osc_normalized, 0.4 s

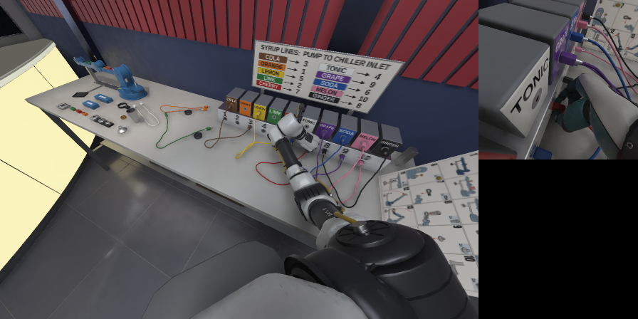R 449 -591 42, 31 -37 -88, -77 -63 -1, 2, tips 9 38 122, 15 66 126, 7 45 63, -10 43 55, -22 42 51. Base. Head -25 48. Camera 79 -37 600, 58 -28 -76, -42 -91 1

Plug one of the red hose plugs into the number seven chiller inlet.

[-0.032, 0.038, 0.084, 0.004, 0.005, 0.026, 0.92, 0.000, 0.000, 0.000, -0.001, 0.007, -0.001, 0.000, 0.000, 0.000, 0.000, 0.000, 0.000, 0.000, 0.000, 0.000, 0.000, 0.000, 0.000, 0.000, 0.000]
